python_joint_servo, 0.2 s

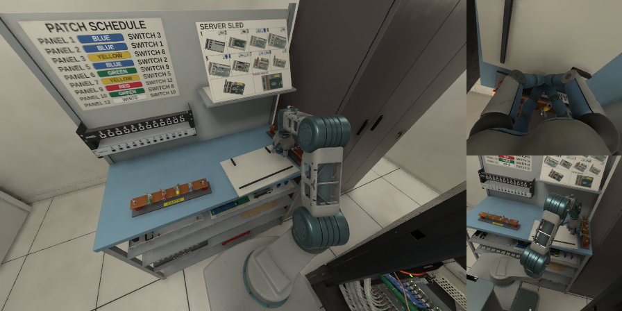R joints 77 -61 27 94 17 45 -14, 530 -360 59, 15 -26 -95, 95 -22 21, 7, tips 0 -13 157, 13 0 157, 0 13 157, -13 0 156. Torso joints 547. Base. Camera 17 134 672, 67 -25 -70, -35 -94 0
arm.servo_j([1.341, -1.069, 0.478, 1.638, 0.293, 0.782, -0.250])
arm.gripper.move(0.007)
arm.move_thumb(0.000, -0.013, 0.157)
arm.move_index(0.013, 0.000, 0.157)
arm.move_middle(0.000, 0.013, 0.157)
arm.move_ring(-0.013, 0.000, 0.156)
torso.move(0.547)
base.move(0.000, 0.000, 0.000)

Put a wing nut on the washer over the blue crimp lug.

arm.servo_j([1.319, -1.108, 0.392, 1.599, 0.333, 0.942, -0.519])
arm.gripper.move(0.000)
arm.move_thumb(0.000, -0.010, 0.155)
arm.move_index(0.009, 0.000, 0.154)
arm.move_middle(0.000, 0.009, 0.154)
arm.move_ring(-0.010, 0.000, 0.155)
torso.move(0.546)
